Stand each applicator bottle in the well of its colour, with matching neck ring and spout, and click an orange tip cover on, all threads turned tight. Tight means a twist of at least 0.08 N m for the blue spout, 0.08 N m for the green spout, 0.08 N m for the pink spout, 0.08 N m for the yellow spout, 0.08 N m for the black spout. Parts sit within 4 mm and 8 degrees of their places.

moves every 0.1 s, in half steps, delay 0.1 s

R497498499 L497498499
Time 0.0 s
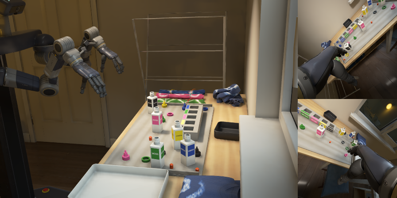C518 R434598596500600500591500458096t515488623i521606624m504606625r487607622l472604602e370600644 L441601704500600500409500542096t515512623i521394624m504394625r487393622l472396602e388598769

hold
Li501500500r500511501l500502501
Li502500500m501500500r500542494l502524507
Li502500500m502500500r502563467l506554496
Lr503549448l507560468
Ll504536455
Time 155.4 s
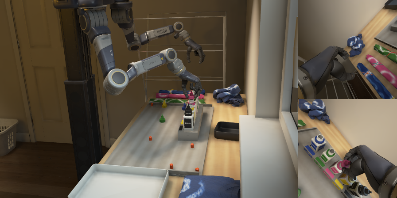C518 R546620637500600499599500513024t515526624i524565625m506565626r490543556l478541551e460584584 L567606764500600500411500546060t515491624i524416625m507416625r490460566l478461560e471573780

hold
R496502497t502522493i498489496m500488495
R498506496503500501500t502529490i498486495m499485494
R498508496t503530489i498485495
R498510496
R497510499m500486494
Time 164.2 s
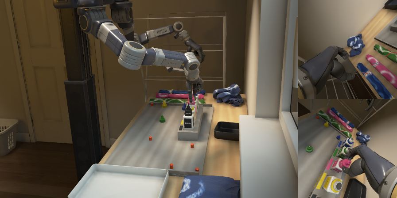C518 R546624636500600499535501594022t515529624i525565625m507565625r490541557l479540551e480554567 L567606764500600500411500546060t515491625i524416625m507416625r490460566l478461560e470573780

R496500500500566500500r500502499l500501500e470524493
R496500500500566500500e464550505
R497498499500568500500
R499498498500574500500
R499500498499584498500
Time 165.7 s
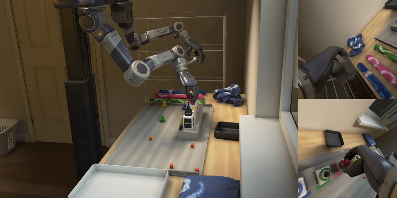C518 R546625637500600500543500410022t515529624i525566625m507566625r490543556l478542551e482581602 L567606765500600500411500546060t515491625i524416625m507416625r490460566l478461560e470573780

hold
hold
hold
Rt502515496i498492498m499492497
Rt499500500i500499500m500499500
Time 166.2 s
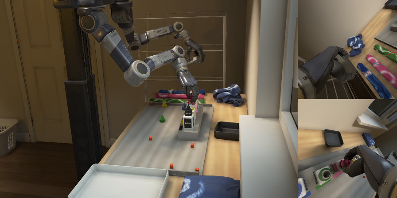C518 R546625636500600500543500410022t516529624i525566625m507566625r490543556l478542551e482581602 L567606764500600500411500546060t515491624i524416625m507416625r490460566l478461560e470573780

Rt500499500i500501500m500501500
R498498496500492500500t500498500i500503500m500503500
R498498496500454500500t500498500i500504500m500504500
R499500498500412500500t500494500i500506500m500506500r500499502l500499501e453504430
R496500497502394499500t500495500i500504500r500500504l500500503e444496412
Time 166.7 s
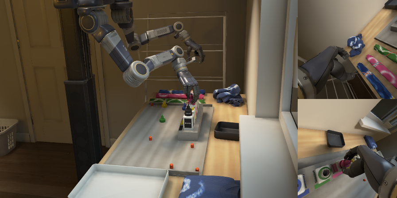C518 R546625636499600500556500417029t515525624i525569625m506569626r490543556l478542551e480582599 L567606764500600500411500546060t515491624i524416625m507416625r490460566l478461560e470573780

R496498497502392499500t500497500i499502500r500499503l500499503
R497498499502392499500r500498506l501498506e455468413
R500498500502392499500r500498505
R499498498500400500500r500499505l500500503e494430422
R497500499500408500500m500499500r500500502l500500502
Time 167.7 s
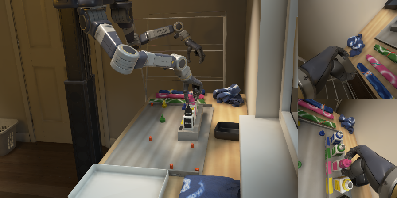C518 R546625636499600499569501573037t515520624i524573625m507573626r490540566l478539559e474556565 L567606764500600500411500546060t515491624i524416625m507416625r490460566l478461560e470573780

R500498500500426500500
R498498501502414499500
R496498502502404499500e563498553
R496500502500396500500
R498498501500392500500
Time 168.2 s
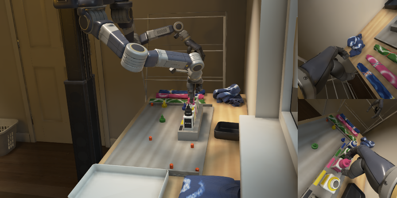C518 R546625636500600500510500599037t515520624i524573625m507572626r490540566l478539559e484556573 L567606764500600500411500546060t515491624i524416625m507416625r490460566l478461560e470573780

R496498502500392500500e582470599
R497498499500392500500
R496498497500392500500
R495498498500416500500
R496498497499460498500
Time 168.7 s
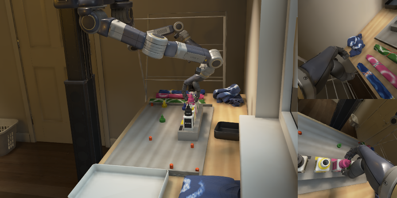C518 R546625637500600501415500552037t515520624i524573625m507572626r490540566l478539559e504550600 L567606764500600500411500546060t515491624i524416625m507416625r490460566l478461560e470573780

R497500495497490499500
hold
hold
R496500497500500500500
hold
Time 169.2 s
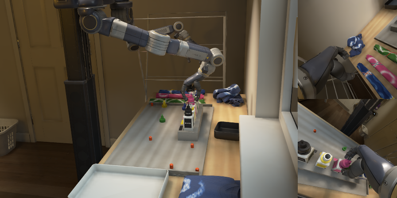C518 R546624636500600500407500536037t515520624i524573625m507572626r490540566l478539559e506549605 L567606764500600500411500546060t515491624i524416625m507416625r490460566l478461560e470573780

hold
hold
hold
R495498498
R495498498
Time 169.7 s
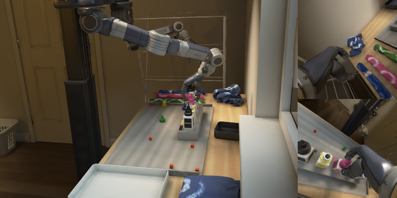C518 R546625637500600500407500536037t515520624i524573625m507572626r490540566l478539559e506549605 L567606764500600500411500546060t515491624i524416625m507416625r490460566l478461560e470573780

hold
hold
Rt500504500i500496500m500495500
R498500496t500505500i500495500m500494500
R498500496500502500500t500505500i500495500m500494500
Rt500504500i500495500m500494500
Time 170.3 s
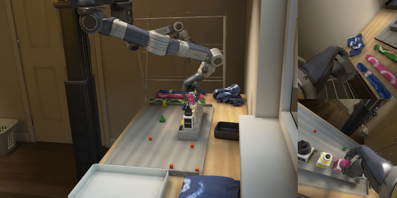C518 R546625636500600500407500536029t515524624i524569625m507568626r490540566l478539559e506549605 L567606764500600500411500546060t515491624i524416625m507416625r490460566l478461560e470573780

Rt500499500i500495500m500499500
Rt500499500i500494500m500500499
R497498499501502497500i500494500
R497498499501504497500t500509498i500498499m500495498
R496498497500514500500t501520495i499495497m499490497r500500497l501500498
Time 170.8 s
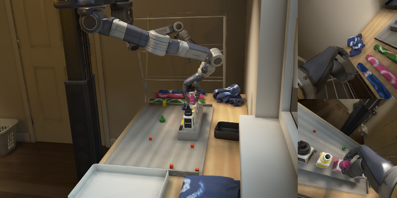C518 R546625636501600500408501538027t515523625i524563626m507566625r490540566l478539559e506549604 L567606764500600500411500546060t515491625i524416625m507416625r490460566l478461560e470573780

R495500498500530500500t503528492i498490496m499487496e494500474
R496500497500562500500t502524493m499488496r500500497l501500497
R498498496500590500500t502522493r500500497
R498500496500602500500r500500497l501500498e439526403
R496500497502606499500t503524492i498488496m500486494r500500497l500500498
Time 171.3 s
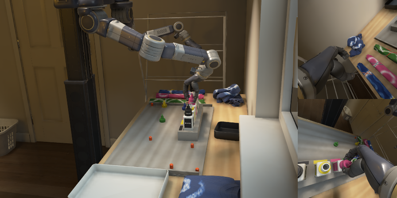C518 R546625636500600499440501580023t515527624i524563625m506565625r490540562l479539556e500552591 L567606764500600500411500546060t515491624i524416625m507416625r490460566l478461560e470573780

R496500497501606497500t503527490i498487495m500485493r500500497l500500498e419522411
R499500498499604498500t503528490i498486495m500484493l500500498
R499500498500594500500r500501498l500501498
R497500499502584499500r500501498l500501498e453494457
R496500497500578500500e467486465
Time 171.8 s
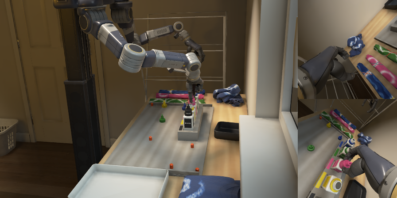C518 R546625636500600499530501595022t515527624i524563625m507565625r490541558l479540553e480557570 L567606764500600500411500546060t515491624i524416625m507416625r490460566l478461560e470573780

R496500497500574500500e463518485
R496500500500572500500t503529489r499501499l500501499e454552503
R497500499500572500500
R499500498500574500500
R499500498499586498500r500502499
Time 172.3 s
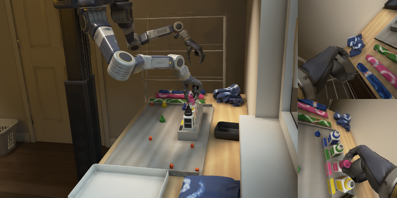C518 R546625636499600500584501554022t515527624i524563625m507565625r490542556l478541551e469563567 L567606764500600500411500546060t515491625i524416625m507416625r490460566l478461560e470573780

R499500498497596499500
R499500498498602501500
R499500498498604501500e525550584
R498500496497606499500
R496500497497606499500e558514583
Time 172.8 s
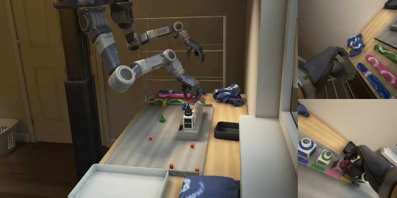C518 R546625636499600501597501475022t515527624i524563625m507565625r490543556l478542551e467582584 L567606764500600500411500546060t515491624i524416625m507416625r490460566l478461560e470573780

R495502498498606501500
R497500499498598501500
R496500500498562501500
Re519490515
Rt504525492i497489497m498485494
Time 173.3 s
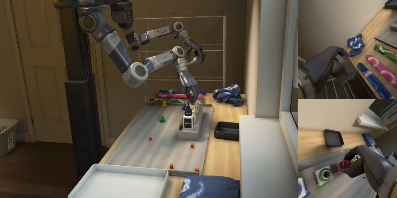C518 R546625636500600500544500410022t515527624i524563625m507565625r490543556l478542551e480583604 L567606764500600500411500546060t515491624i524416625m507416625r490460566l478461560e471573780

Rt503520494i498491498m499488495
R497500499500500500500i498491497m499488495
hold
Rt500510498i499495499m500494498
Rt499500500i500500501m500499500
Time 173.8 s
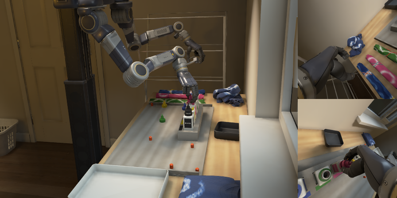C518 R546625636500600500542500409023t517527624i524564625m506565625r490543556l478542551e481582604 L567606764500600500411500546060t515491624i524416625m507416625r490460566l478461560e470573780

R496500497t500499500i500501500m500502500
R495500496500498500500t500498500i500503500m500503500
R496500497500474500500t500497500i500504500m500504500
R499500498500432500500t500494500i500508500m500506500r500499502l500499501
R498498496502402499500t499496500r500496503l501497503e443506424
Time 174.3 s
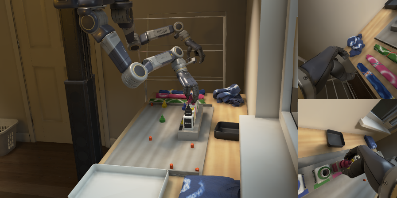C518 R546625636499600500556500417031t516522625i524568626m506569626r490543556l478541551e479583602 L567606764500600500411500546060t515491624i524416625m507416625r490460566l478461560e470573780

R498498496502392499500t499499500r500499505l501498505
R497498499500392500500i500501500r500499504e446482417
R498498501500392500500r500501505l500500502
R500498500502396499500l500500502e484444416
R500500500503402501500r500500502
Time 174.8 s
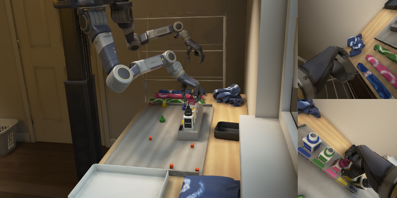C518 R546625636499600499600501503038t515520625i524573626m506573625r490541563l478539556e465580581 L567606764500600500411500546060t515491624i524416625m507416625r490460566l478461560e470573780

R499500498503410501500r500500502l500500502
R501496497502420499500
R501496497502428499500r500499501l501500502
R501498497502430499500r500499501
R501496497500430500500
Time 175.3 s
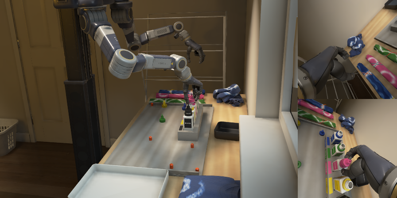C518 R546626636499600499573501568038t515520625i524573626m506573625r490541565l478539559e471561566 L567606764500600500411500546060t515491624i524416625m507416625r490460566l478461560e470573780

R500496500500426500500
R499498503503416501500
R499498503503406501500
R497498504502398499500e577482562
R496498502499394498500
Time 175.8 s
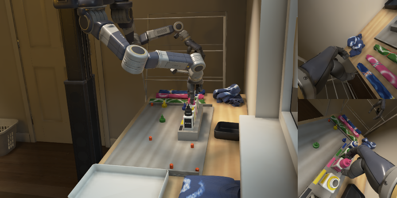C518 R546625636500600500496500600038t515520625i524573626m506573625r490540566l479539559e483559573 L567606764500600500411500546060t515491624i524416625m507416625r490460566l478461560e470573780

R498498501499392498500
R496498500500392500500e579466606
R496498500500392500500
R496498497500400500500
R496500497498438501500
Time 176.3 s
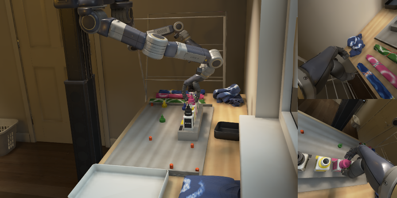C518 R546625637500600501413500550038t515520625i524573626m506573625r490540566l479539560e503551598 L567606764500600500411500546060t515491624i524416625m507416625r490460566l478461560e470573780

R496498497497478499500
hold
R496500493500500500500
hold
hold
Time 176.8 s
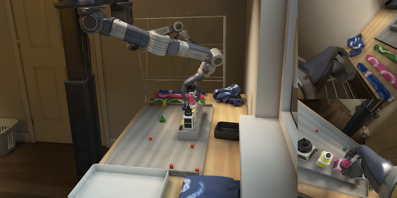C518 R546625636500600500405500533038t515520625i524573626m506573625r490540566l479539560e506550606 L567606764500600500411500546060t515491624i524416625m507416625r490460566l478461560e470573780

hold
hold
Rt500506500i500493500m500495500
hold
R495500498t500505500i500493500m500495500
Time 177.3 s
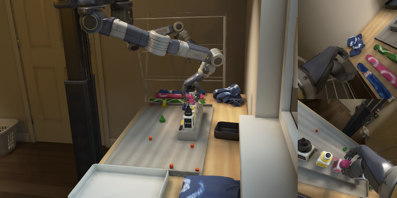C518 R546625637500600500406500533032t515523625i524569626m506570626r490540566l479539560e506550607 L567606764500600500411500546060t515491624i524416625m507416625r490460566l478461560e470573780

Rt500505500i500493500m500495500
Rt499500500i500493500m500494500
R497498499499502498500t500506499i499496499m500497499
Rt501519495i498492497m500493497r500500498l500500498
R497500499500504500500t503532489i498487495m499489495r500500497l500500497
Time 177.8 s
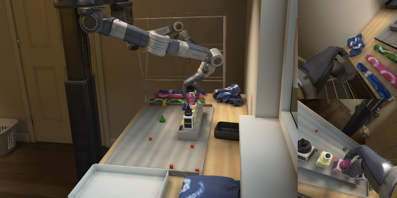C518 R546625637501600500406501534025t515525625i524563626m506565626r490540566l479539559e506550606 L567606764500600500411500546060t515491624i524416625m507416625r490460566l478461560e470573780

R497500499500514500500t504534487i498484494m499486494r500500497
R497498499500530500500t504534487i497482494m499484493r500500497l501501497
R496498497502564499500t504533487i496482493r500500497e476510436
R497500495502596499500r500500497l501501498
R497500495500610500500r500500497l500500498e434528392
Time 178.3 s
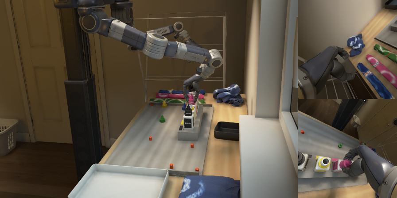C518 R546625637500600499424501565021t515528624i524563626m505565625r490540561l479540555e503551598 L567606765500600500411500546060t515491625i524416625m507416625r490460566l478461560e470573780

R498500496499612498500
R498500496500612500500r500501497l500500498e414528411
R498500496502610499500
R498500496501598497500e431512443
R496500497499588498500r499501499l500501499
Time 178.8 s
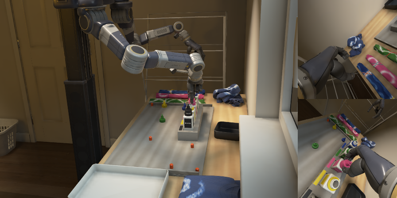C518 R546625636500600499518501598022t515528624i523563626m505565625r491541557l479540552e482559573 L567606764500600500411500546060t515491624i524416625m507416625r490460566l478461560e470573780

R496500497500580500500e460506474
R497502499500576500500e453540495
R497502499500576500500r500502499l500501499e451562514
R496500497500580500500
R496500497500582500500
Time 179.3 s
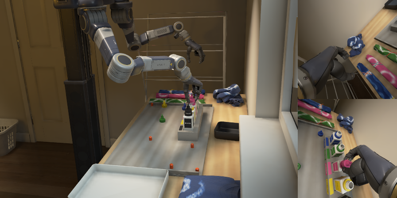C518 R546625636499600500580501560021t515528625i523563626m505565625r490543556l478542551e468566568 L567606764500600500411500546060t515491624i524416625m507416625r490460566l478461560e471573780

R498500496498590501500
R498500496498602501500
R498500496497588499500
R496500497497560499500
R496500497497542499500e521508532
